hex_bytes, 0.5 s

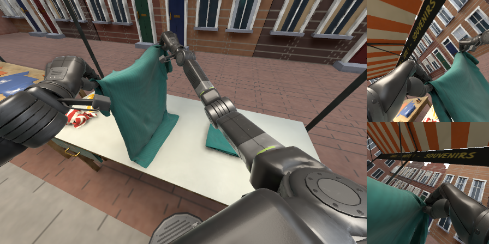R -119 178 776, -48 42 77, -22 -91 35, 0, tips 15 38 125, 21 50 126, 4 47 126, -12 47 122, -28 49 110. L -271 176 356, -14 62 77, 11 78 -61, 0, tips 14 -38 125, 22 -51 126, 3 -50 125, -12 -47 122, -28 -49 109. Base. Head -25 45. Camera 1476, 0 71 71, 100 0 0

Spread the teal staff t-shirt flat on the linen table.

81D52596F8807CD812FEC8008008008008008008008008008008008008008008007DCA769F27437CD7D2FFF800800800800800800800800800800800800800800800800800800800800
